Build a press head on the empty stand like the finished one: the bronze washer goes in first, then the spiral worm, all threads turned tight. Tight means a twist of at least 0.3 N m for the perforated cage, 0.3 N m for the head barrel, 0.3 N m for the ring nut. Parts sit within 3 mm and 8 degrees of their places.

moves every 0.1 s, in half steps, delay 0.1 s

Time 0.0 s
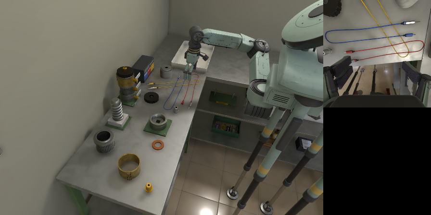C541 R549672524500600500543500590120e637631524

hold
B504503505
B515511518
B526521533
B532526541
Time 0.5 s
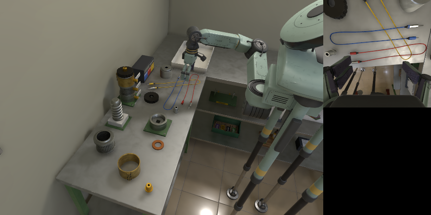C541 R538672517499600500539500592120e626631521

B528523536
B517513521
hold
hold
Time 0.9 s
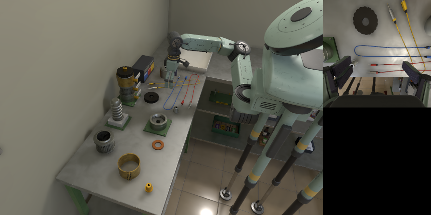C541 R520672505500600500532499595120e608631515

hold
hold
hold
hold
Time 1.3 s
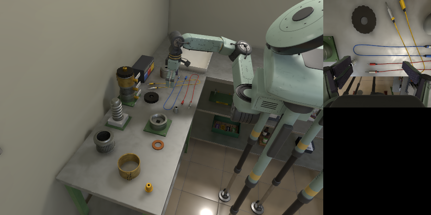C541 R522672506500600500533500595120e609631516

R496504480500508500500
R489508454500516500500
R481510421500528500500
R474512395500538500460
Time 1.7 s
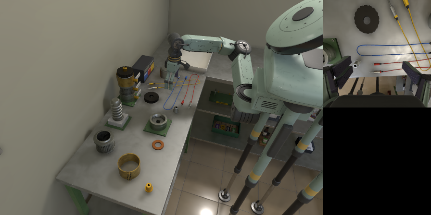C541 R519673497500600500543500590120e606629515

R472514378500546500460e440480495
R470514373500548500460e429484494
R469514370497548501461e415500495
R470512368497550501500e404502490
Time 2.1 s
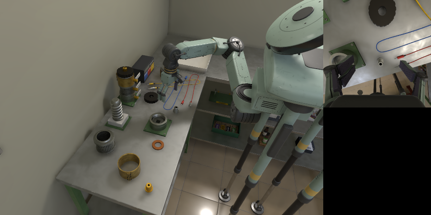C541 R513676471500600501570499571102e592625514

R471512371497550501500e395508486
R472514374500548500500e390510478
R470518373500548500500e385508467
R470526373497548501500e385520462
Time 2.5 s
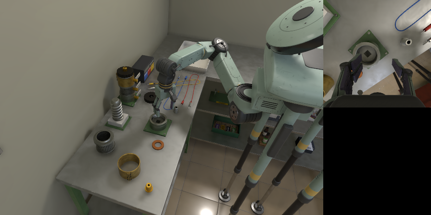C541 R507679444500600501590499543078e569626509

R473536379497548501500e390516452
R476548383499548502500e391530450
R480550405499540502500e413528454
R486548430497532501500
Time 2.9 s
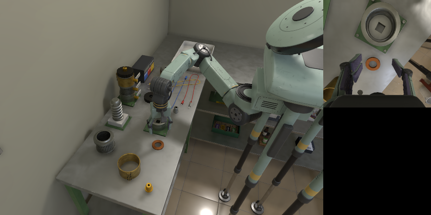C541 R502688421500600501599500512078e547631499

R492534462497520501500
R495522479499512502500
R496510491499506502500
R498506495
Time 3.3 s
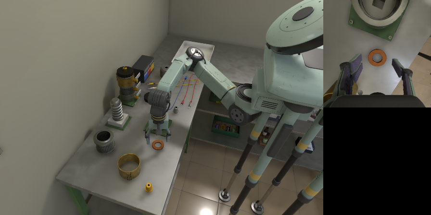C541 R501693415500600501600500502078e543631495

hold
hold
hold
R502514501
R502526501
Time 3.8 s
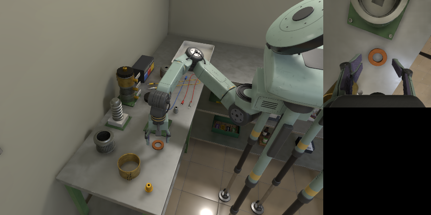C541 R501694415500600500600500501078e542632495

R500528500
R500520500500500500460
R502512501500500500460
R502506501500500500460
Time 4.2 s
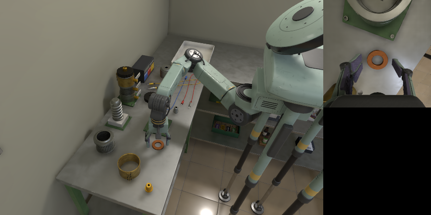C541 R501699415500600500600500501078e542634496

R500504500500500500460
R500502500500500500460
R500500500500500500460
R500500500500500500490
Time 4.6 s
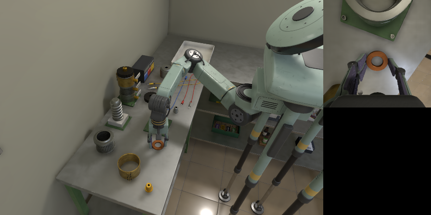C541 R501699415500600500600500501057e542634496

R500500500500500500490
R500500500500500500490
hold
hold
R499482502
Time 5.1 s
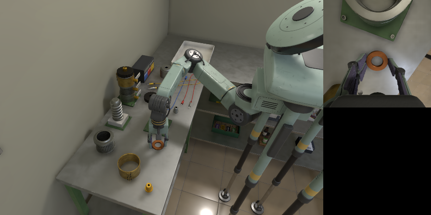C541 R501699415500600500600500501056e542634496

R499462506
R500436522
R500422540
R500422563
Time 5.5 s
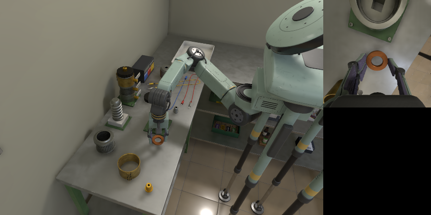C541 R501688419499600500600501501056e546630498

R500438580
R500468594
R501498597
R499514582
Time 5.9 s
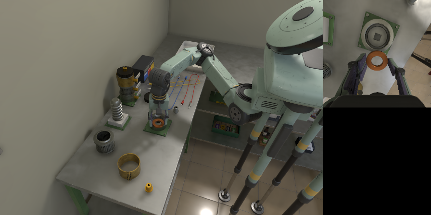C541 R501680435500600500600500501056e556629504

R500516558
R500512536
R500508522
R499504511
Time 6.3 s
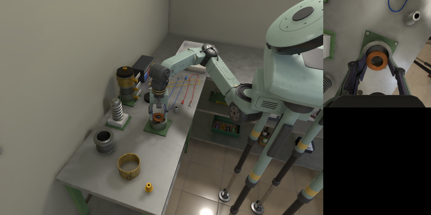C541 R501683446500600500600500501056e564633510

R500502504
R501500503
hold
hold
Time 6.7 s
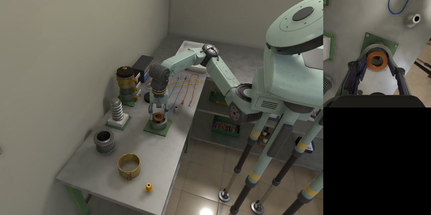C541 R501683447500600500600500501056e565634510

hold
R501506498
R501512498
R500512500
R500508500
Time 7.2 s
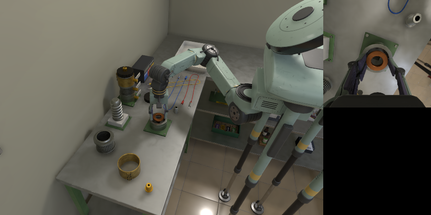C541 R501685447500600500600500501056e565635511

R500504500
R500502500500500500513
hold
hold
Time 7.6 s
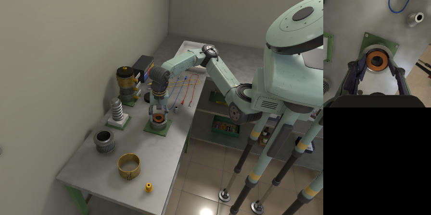C541 R501686447500600500600500501060e565635511

hold
hold
hold
R493486501500500500508
R482466504
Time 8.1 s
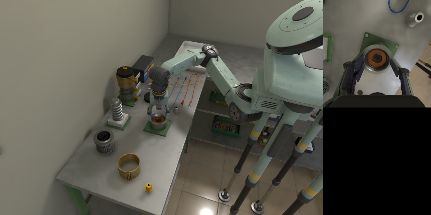C541 R501686447500600500600500501069e565635510

R460438509
R442418513
R425406516
R413406517
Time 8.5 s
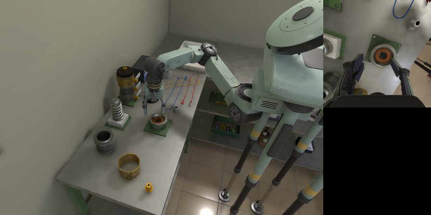C541 R494675449500600500600500501072e561630507

R399420519
R392440520
R381468519
R377492517
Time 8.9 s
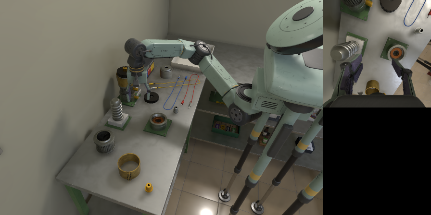C541 R471656453501600499600499501077e544624492

R394512514
R419516511
R447514507
R469508504
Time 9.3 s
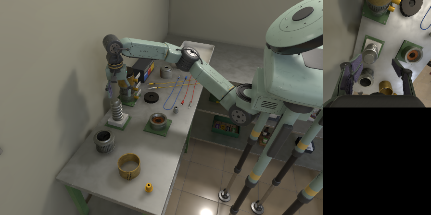C541 R453658456501600499600499501077e533625482

R483506503
R492504503
R497502501
hold
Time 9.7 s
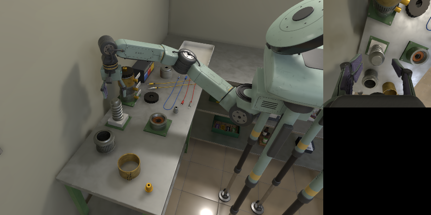C541 R448659456500600500600500501077e531626479

hold
R497518501
R495536502
R495554502
R497560501
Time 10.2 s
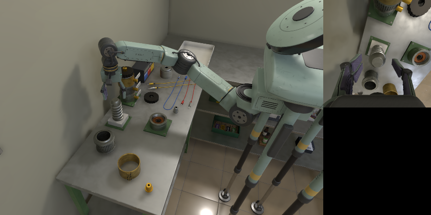C541 R447663457500600500600500501077e531629481

R500560500
R501550498
R501534498
R502520501500500500460
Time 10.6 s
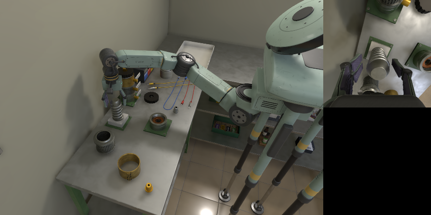C541 R447675456500600500600500501077e531634484

R499510502500500500460
R500506500500500500460
R500502500500500500460
R500500500500500500460
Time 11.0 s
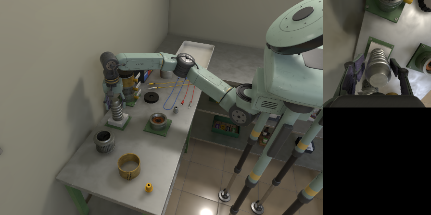C541 R448677457500600500600500501060e531635485

R496502500500500500460
R496502500500500500490
R496502500500500500490
R496500500499500502490
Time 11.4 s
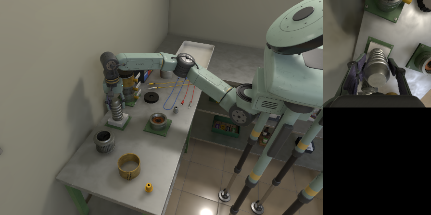C541 R448677457501600500600499502057e531635485

R497492501
R498482499
R498462499
R501440498
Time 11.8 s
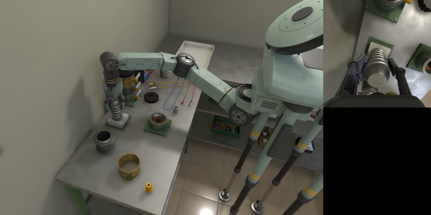C541 R447677457500600500600500501057e531635485

R513426497
R530418495
R555428492
R580438488
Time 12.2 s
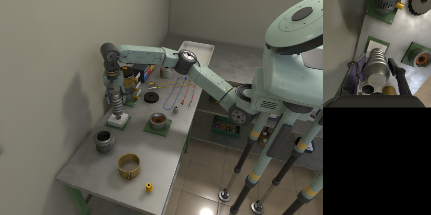C541 R452663456500600500600500501057e534628485

R601458486
R610468486
R613484485
R611490484
